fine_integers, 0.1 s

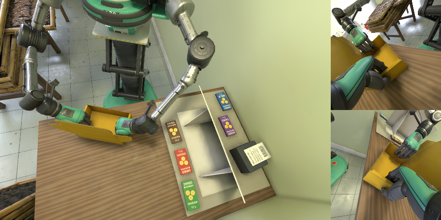R 488 -102 878, 0 1 -100, 6 100 1, 6, tips 16 39 123, 21 60 124, 4 60 124, -12 61 121, -27 61 109. L 504 112 886, 0 -1 -100, 17 98 -1, 3, tips 18 -40 123, 23 -59 125, 4 -58 125, -12 -56 121, -27 -55 109. Base. Camera 711 230 1606, -42 7 -91, -9 99 12
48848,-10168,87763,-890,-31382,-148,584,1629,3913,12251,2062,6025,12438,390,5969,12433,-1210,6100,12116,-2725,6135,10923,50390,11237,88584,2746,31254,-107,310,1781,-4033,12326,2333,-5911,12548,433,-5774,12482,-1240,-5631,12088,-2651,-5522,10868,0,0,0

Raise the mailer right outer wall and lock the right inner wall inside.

48819,-10079,87332,-903,-31345,-111,326,1628,3959,12255,2062,6025,12437,390,5968,12432,-1210,6177,12133,-2731,6113,10919,50346,11272,88362,2741,31270,-98,0,1909,-7128,10646,2022,-3978,11716,469,-4792,11995,-1169,-5329,11982,-2663,-5439,10844,4,-3,0
